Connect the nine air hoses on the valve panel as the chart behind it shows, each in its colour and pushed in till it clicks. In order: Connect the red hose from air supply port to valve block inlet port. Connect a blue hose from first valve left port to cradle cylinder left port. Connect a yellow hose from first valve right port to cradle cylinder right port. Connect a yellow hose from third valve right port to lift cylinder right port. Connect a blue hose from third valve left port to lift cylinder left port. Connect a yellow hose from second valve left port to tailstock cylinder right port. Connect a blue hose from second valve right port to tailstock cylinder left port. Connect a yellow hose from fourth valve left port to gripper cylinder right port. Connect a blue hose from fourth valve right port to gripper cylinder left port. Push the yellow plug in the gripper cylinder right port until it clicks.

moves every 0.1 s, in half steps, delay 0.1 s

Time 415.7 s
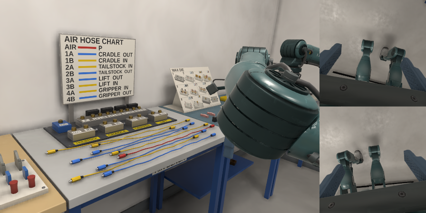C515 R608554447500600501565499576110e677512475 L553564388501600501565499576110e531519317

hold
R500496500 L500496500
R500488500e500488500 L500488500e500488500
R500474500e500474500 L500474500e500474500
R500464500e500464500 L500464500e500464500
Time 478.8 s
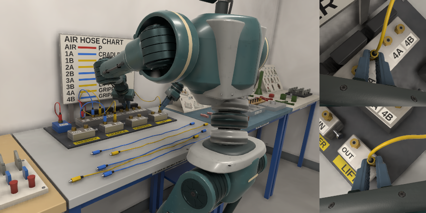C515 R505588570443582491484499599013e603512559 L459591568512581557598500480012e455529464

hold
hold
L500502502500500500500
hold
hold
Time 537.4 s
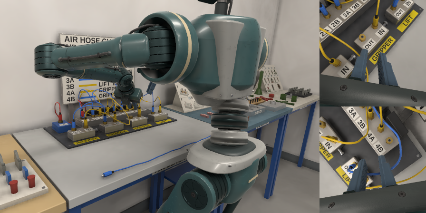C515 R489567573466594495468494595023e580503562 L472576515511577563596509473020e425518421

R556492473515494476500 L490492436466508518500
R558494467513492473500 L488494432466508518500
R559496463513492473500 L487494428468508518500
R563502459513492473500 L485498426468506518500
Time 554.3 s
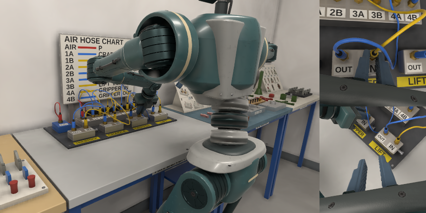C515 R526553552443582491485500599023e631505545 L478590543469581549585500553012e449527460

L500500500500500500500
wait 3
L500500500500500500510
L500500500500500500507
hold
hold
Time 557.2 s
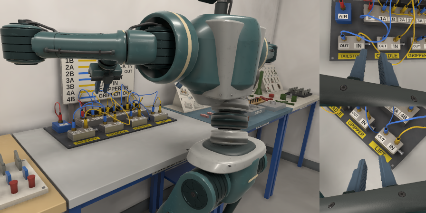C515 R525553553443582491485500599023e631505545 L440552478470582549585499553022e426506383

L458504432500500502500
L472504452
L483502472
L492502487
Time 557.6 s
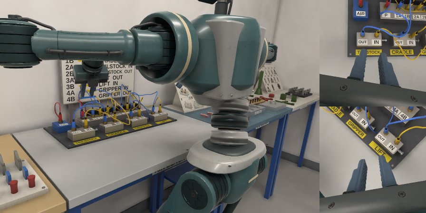C515 R525553552443582491485500599023e631505545 L434553467470582549585500552022e432506369

hold
hold
hold
hold
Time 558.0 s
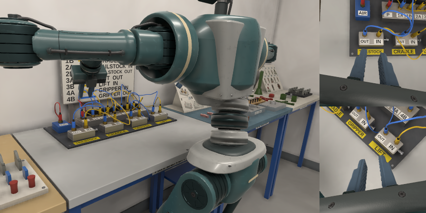C515 R525553553443582491485500599023e631505545 L433553466470582549585500552022e433506366

hold
hold
hold
hold
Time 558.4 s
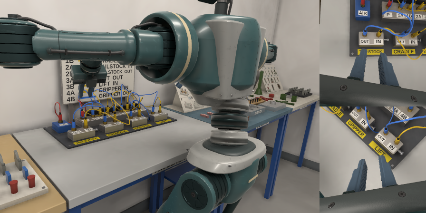C515 R525553553443582491485500599023e631505545 L433553466470582549585500553022e433506366

hold
hold
hold
hold
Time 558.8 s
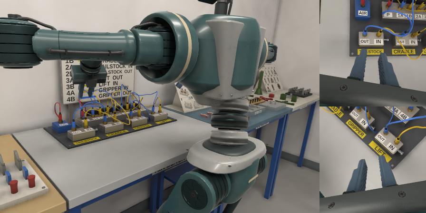C515 R525553553443582491485500599023e631505545 L433553466470582549585500553022e433506366

done
